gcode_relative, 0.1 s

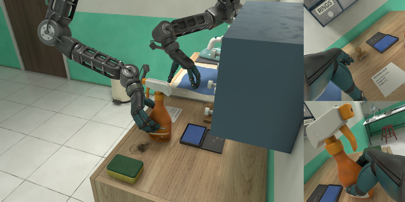R 349 86 71, 20 80 -56, 97 -24 1, 44, tips 15 15 124, 21 74 125, 3 75 125, -13 74 122. L 115 144 107, 4 -1 -100, -35 -94 0, 96, tips 15 12 123, 21 -106 124, 4 -106 125, -13 -107 122. Camera 1013 197 550, -84 -17 -51, -19 98 -2

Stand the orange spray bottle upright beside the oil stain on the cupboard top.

T1 G91 G1 X0.4 Y0.3 Z-1.5 A0.0 B0.0 C0.0 S29.7
T1 M100 (thumb) -2.3 -17.1 7.1
T1 M100 (index) 0.6 9.5 2.8
T1 M100 (middle) -0.3 5.2 2.0
T1 M100 (ring) 0.2 3.4 1.6
